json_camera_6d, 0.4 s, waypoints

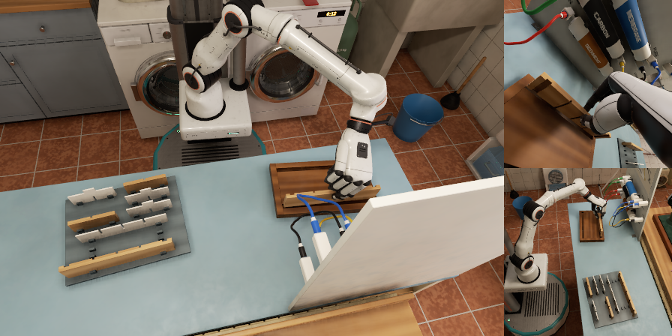R 246 67 957, -36 60 71, 10 79 -61, 0, tips 21 52 176, 23 80 178, 9 62 92, -14 58 82, -29 53 80. Camera 1733, 5 -55 -84
{"arm": {"position": [0.246, 0.067, 0.957], "rotation": [0.926, 0.152, 0.345, 0.098, 0.787, -0.609], "gripper": 0.000, "thumb": [0.021, 0.052, 0.176], "index": [0.023, 0.080, 0.178], "middle": [0.009, 0.062, 0.092], "ring": [-0.014, 0.058, 0.082], "little": [-0.029, 0.053, 0.080]}}

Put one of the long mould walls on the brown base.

{"arm": {"position": [0.245, 0.071, 0.964], "rotation": [0.932, 0.171, 0.320, 0.070, 0.781, -0.621], "gripper": 0.000, "thumb": [0.025, 0.078, 0.166], "index": [0.027, 0.055, 0.168], "middle": [0.009, 0.062, 0.093], "ring": [-0.015, 0.058, 0.082], "little": [-0.027, 0.053, 0.081]}}
